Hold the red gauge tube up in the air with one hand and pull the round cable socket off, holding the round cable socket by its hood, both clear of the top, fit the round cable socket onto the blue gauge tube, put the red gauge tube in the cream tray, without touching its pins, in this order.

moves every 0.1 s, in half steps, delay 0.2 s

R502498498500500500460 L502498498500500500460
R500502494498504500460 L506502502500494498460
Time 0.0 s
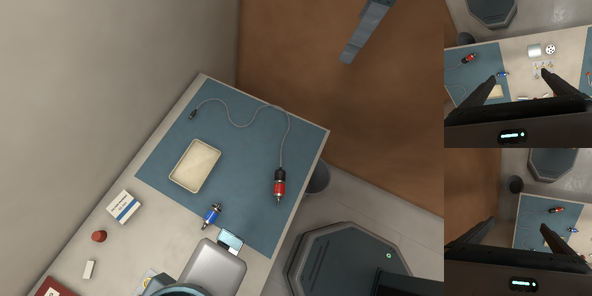C566 R567583348500600500451500413128e650530362 L493597236500600500451500413128e506542152

R497508488496510498460 L512506507502484496460
R489524478494518496474 L523516519504472494467
R480540467492524496500 L537528530506462490500
R476552457490528494500 L548536542505456488500
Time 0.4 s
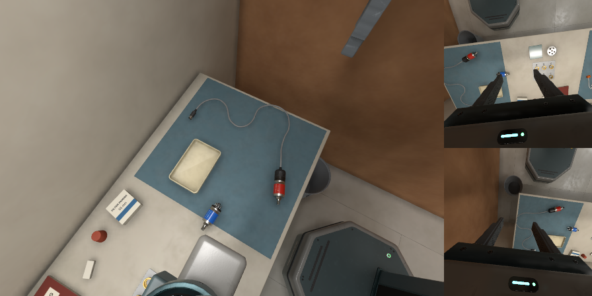C566 R567585347501600498446499416062e649530362 L495598237502600501458501409062e506542153

R474556453490530494500 L552540546507454488500
R474558451488530495500 L554540549507454488500
R474558451488530497500e460516496 L554540547507452488500e493516522
R474558449488530497500 L556540547507452488500e495514522
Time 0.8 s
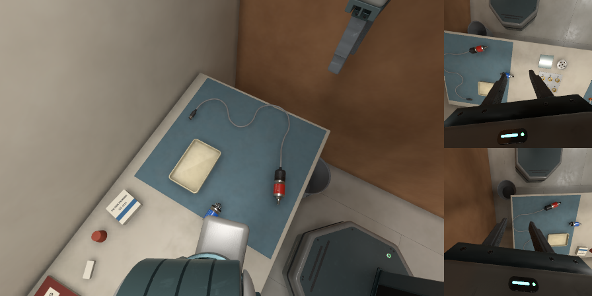C566 R562594340503600492433496426062e643533362 L503605245508600505483507402062e505545156

R472558451488530495500 L556540547507452488500e495514522
R472558451490530494500 L556540549507454488500e495516522
R472558451490530494500 L554542549507454486500
R474558451488530497500 L552542548507454486500
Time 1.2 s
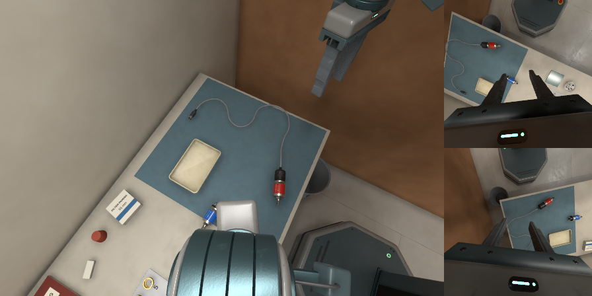C566 R557603333505599485422494438062e639535362 L511611252512599511509510401062e504546159

R474558451488530497500 L552542548507452486500
R474560451488530497500 L552542548507452488500
R474560451488530495500 L552544550507452488500
R476560451488530495500e464528496 L550544548507452488500
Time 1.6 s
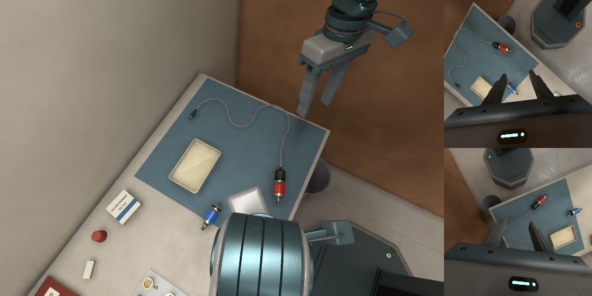C566 R552615324504597477411493455062e631540362 L521619262516597520541512409062e503550164

R476560451488530495500 L548546548507452488500
R478560451490530496500 L548548548507454488500
R478562451490530496500 L546550548507454488500e498520534
R478562453490530496500 L542552546507454488500e500518538
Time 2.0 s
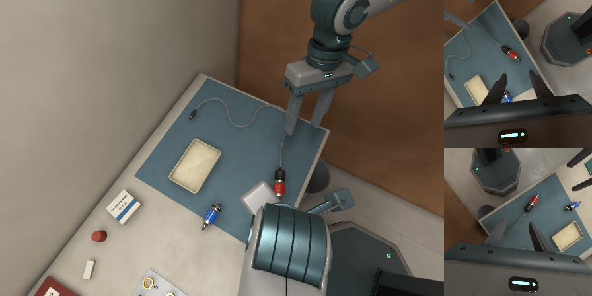C566 R548624317503595470405494470062e627544361 L528627269516595527562511423062e503552167

R480564455488530497500 L540552546507452488500
R482564457488530497500 L536556544507452486500
R484566457488530495500 L530560545507452488500
R488562459488530495500e478536497 L522560541507452488500
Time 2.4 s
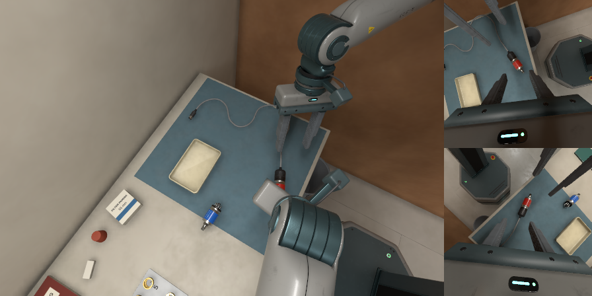C566 R544636309500593464401495488062e622549361 L535636278514593534582509443062e503555174

R492558462490530494500 L516558537507452488500
R497546470490528496500 L509546528507456488500
R497532478492524496500 L507532518506462490500
R499518488494518498500 L504518510506474494500
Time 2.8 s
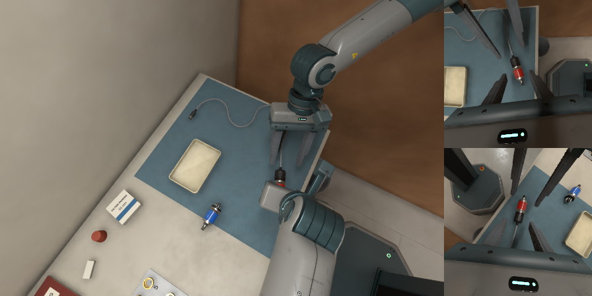C566 R542647302496590458400499508062e619556361 L539648286510590542596502472062e503563181

R500508494
L502502500502494498500
L500498498
hold
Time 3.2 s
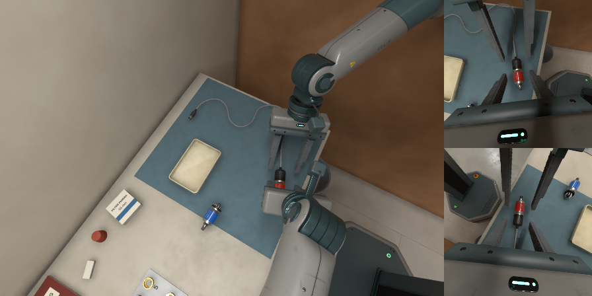C566 R541650300493589456401500516062e619558361 L539650287507589545599500483062e503566182

hold
hold
hold
R502496496 L502496496
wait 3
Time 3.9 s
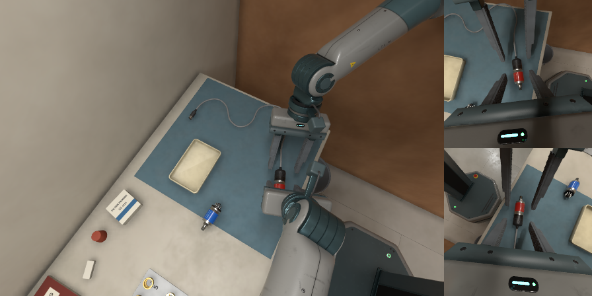C566 R541650300493589455401500516062e619558361 L539650287508589545599500484062e502566181

R502500498500500500486 L502500498500500500486
R502510496 L504510500
R502522494 L504522502
R500534490 L502534504e503520518
R500538490 L502540506e501524514
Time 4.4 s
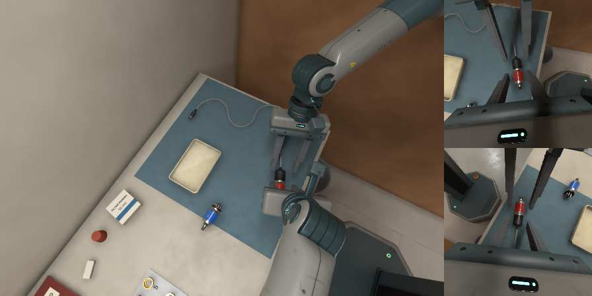C566 R541650300493589455401500516048e619558361 L539650287508589545599500484048e502566181

R500538490 L502538506
R500530490 L502532504
R500522492 L502522502
R502514494 L502514500500500502500
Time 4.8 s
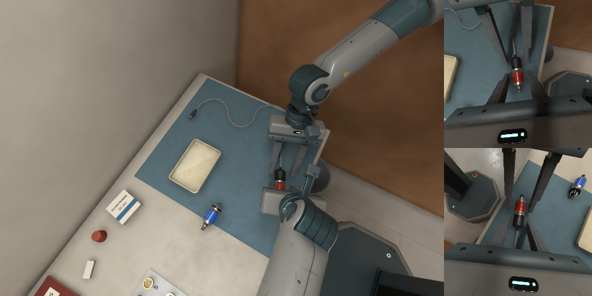C566 R541657299493589455401500516048e617562361 L539657288508589545599499484048e503570184

hold
hold
hold
R500498498500500500470 L502500498500500500470
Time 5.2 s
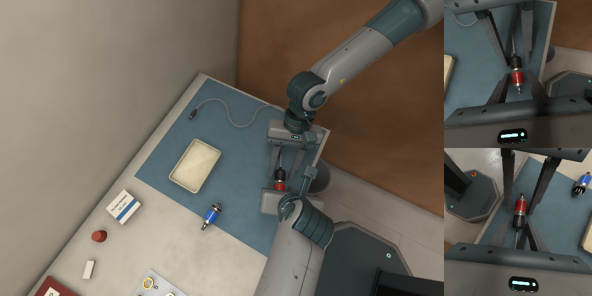C566 R541660298493589455401500516048e616563360 L539660288507589545599500484048e503572184

hold
hold
L502498498
hold
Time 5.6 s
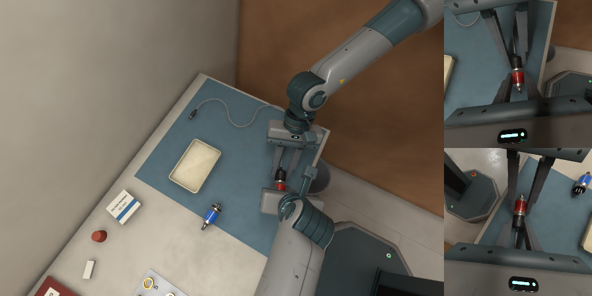C566 R541660298493589455401500516031e616563360 L539660288507589545599500484031e503572185

hold
R502486498 L502486498
R502472498 L502472498
R502452498 L502452498
R502438498 L502438498
R502436500e508468498 L502436498e500458492
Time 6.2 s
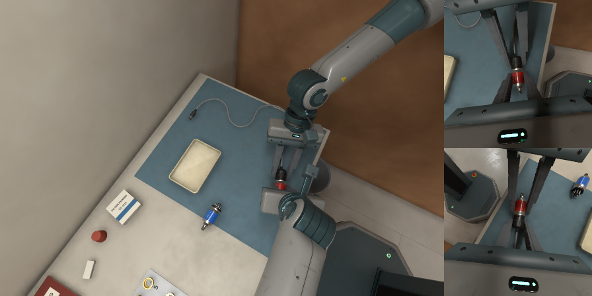C566 R541656298493589455401500516031e617562361 L539657288507589545599500484031e503570184

R500442502e508470498 L502442498e502462496
R502462510 L502462498e504474502
R503480518502500500500 L502480498498500500500e502488504
R505494524504498500500 L500494496496502500500e500496502
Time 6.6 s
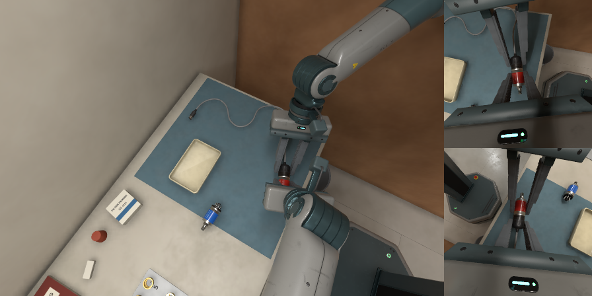C566 R541647298493589455401500516031e619556361 L539647289507589545599500484031e503563183

R505498526 L500498494e500498502
R505500524504502500500 L500500490496498500500
R505500524504508500500 L501500486496492500500
R505502522506502500500 L499500484496498500500
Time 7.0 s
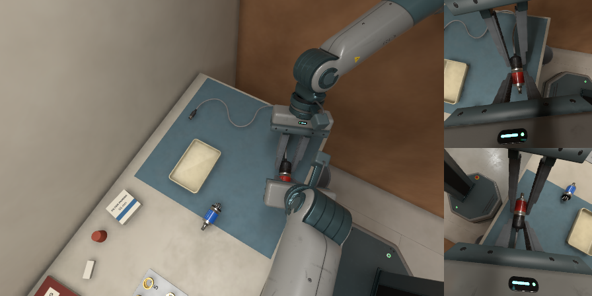C566 R541646300493589455401500515031e620556361 L540646290507589545599500484031e503563185

R503502522506494500500 L497500482496506500500
R503502522506498500500 L497500482496504500500
R503502522506508498500 L497502482496494500500
R503496512500506500500 L502496492500494500500
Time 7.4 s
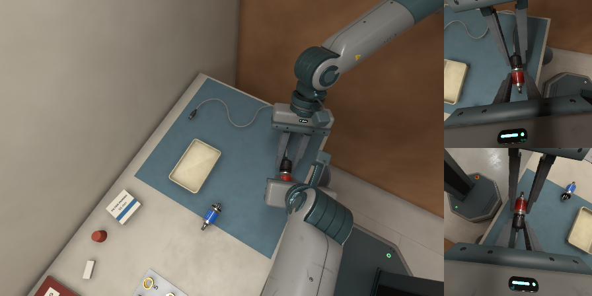C566 R542646301493589455401500514031e620556362 L540646290507589544599500483031e503563185

R504498506498500500500 L502498498504500500500
R502498504496496500500
hold
hold
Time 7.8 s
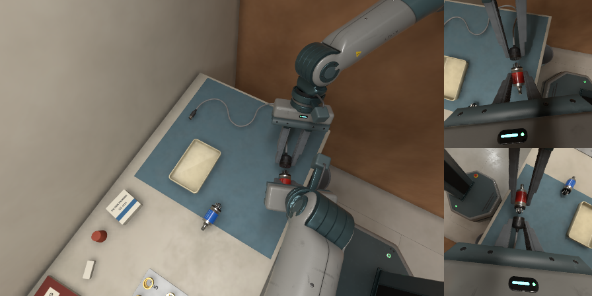C566 R542646304492589456401500517031e622556362 L540646288507589544599500485031e503563183

hold
hold
R504498506
R501498512 L498498498
R486498509500506500500 L490498490500506500500
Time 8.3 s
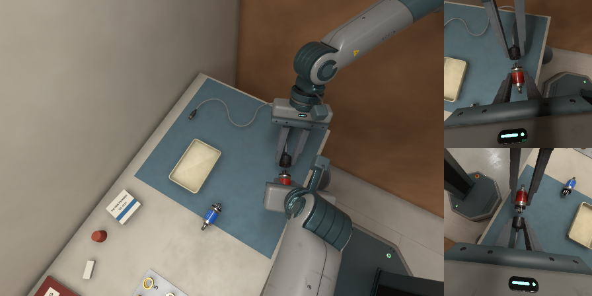C566 R542646304493589455401500516031e622557362 L540646288507589545599500484031e503563183

R468498496500514500500 L475498481500512500500
R435498479502524500500 L448500460500518500500e491504446
R408498468502528502500 L421502442500520500500
R392500461502532502500e418494452 L405502430500522500500
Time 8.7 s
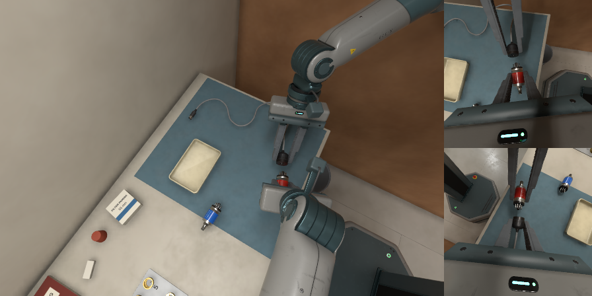C566 R537646305490589455403501523031e620557361 L536647286510589544598500479031e502564178

R388502461500534502500e417496448 L401506429500524500500
R396508465500534502500 L411522436500524500500
R411514472500532502500 L427540447500524502500
R435516479500530502500 L454554466500524502500
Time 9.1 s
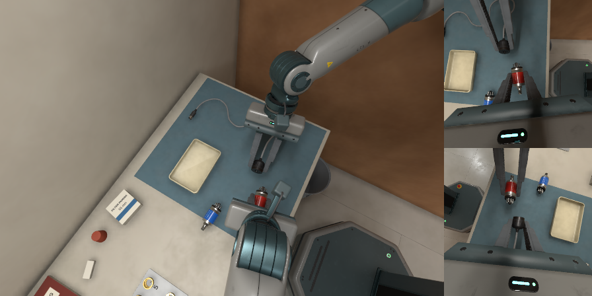C566 R518647299482589458409501541031e606556353 L519648275516589542594499466031e501567164

R457512486500524502500 L477558481500524502500
R480506493500516502500 L494546492500522500500
L500530498500518500500
L502516500500512502500
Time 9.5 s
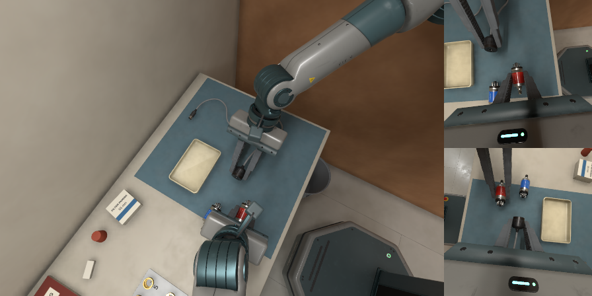C566 R509650296476589462416500554031e600556348 L513658270522589540588500453031e500575161

hold
hold
L502498498
hold
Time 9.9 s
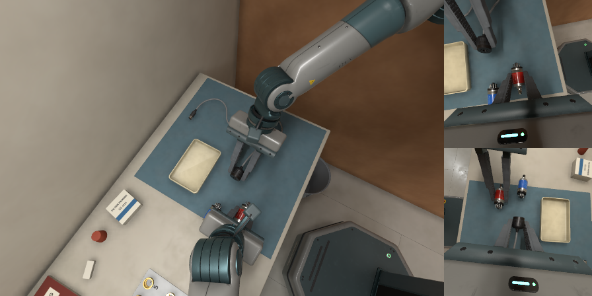C566 R509650296475589462416500555031e600556348 L513660270523589539585500448031e500577162

hold
R502498498
L502498500500500500521
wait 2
R502498500
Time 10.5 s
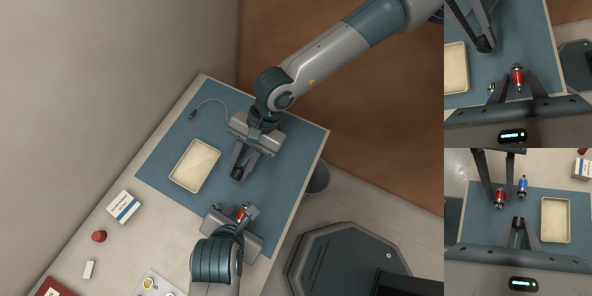C566 R509650296475589462416500555031e600556348 L513660270523589539585500448052e500577162

L502494500
L502478500
L498458498
L484430495500502500500
L463414490e501458488
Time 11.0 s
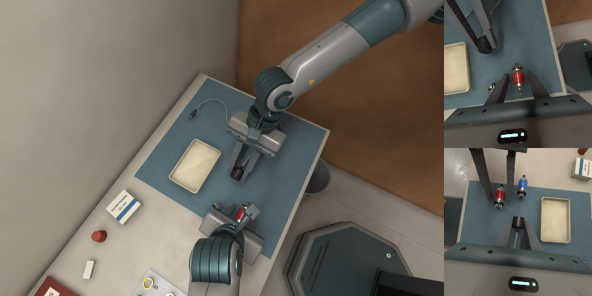C566 R509650296475589462416500555031e600556348 L513658270523589539585500448052e500577162

L429430481
L403462475500502500510
L393494475500504500500
L403512481
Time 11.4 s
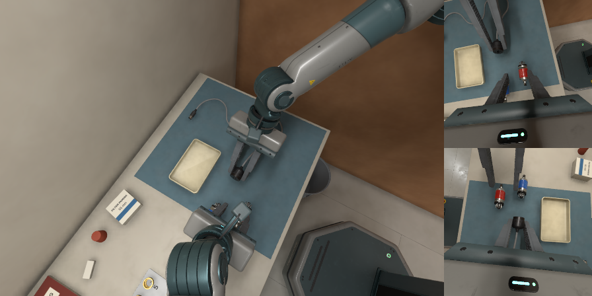C566 R509650296475589462416500555031e600556348 L505646268523589538585500447052e500571159

L440522495
L474524505
hold
L502506504
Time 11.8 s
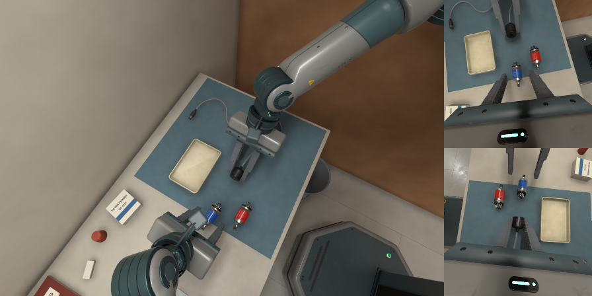C566 R509650296475589462416500555031e600556348 L490649266525589538584500446062e500575160

L502500502500500500500
hold
hold
hold
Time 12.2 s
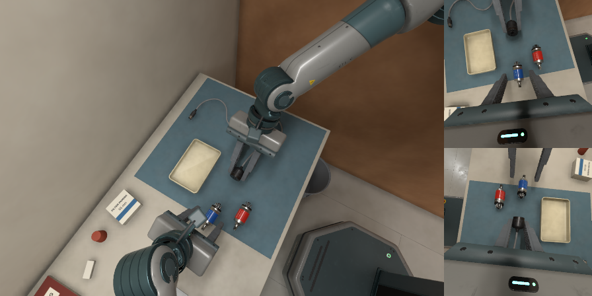C566 R509650296475589462416500555031e600556348 L490650267525589538584500446062e500575161

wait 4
R498498490 L504510502500500500486
R489498480 L506522504
R476498459 L506534506
R465498444 L506538506
